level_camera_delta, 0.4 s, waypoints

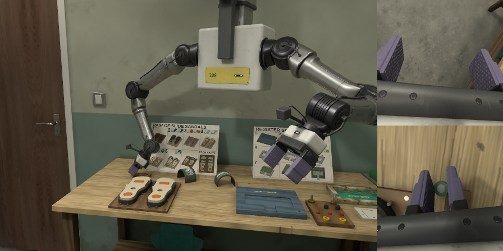R -303 537 1465, -62 78 -7, -11 0 99, 21. L 224 221 640, -62 77 -14, -21 0 98, 94. Base. Camera 576, 0 19 98, 100 -1 0

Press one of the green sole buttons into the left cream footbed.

R507447465500500500491 L500500500
